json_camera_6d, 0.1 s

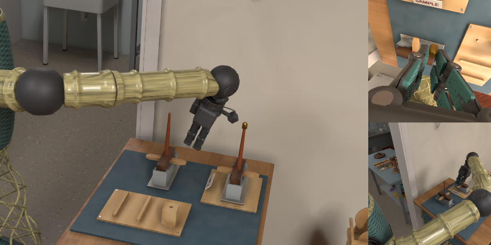R 32 51 1654, -32 70 64, -37 53 -76, 15. Camera 959, 8 -90 -43
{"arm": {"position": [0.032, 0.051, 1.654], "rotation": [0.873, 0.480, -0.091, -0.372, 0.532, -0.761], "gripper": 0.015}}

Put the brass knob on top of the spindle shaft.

{"arm": {"position": [0.004, 0.006, 1.653], "rotation": [0.870, 0.486, -0.084, -0.371, 0.532, -0.761], "gripper": 0.000}}
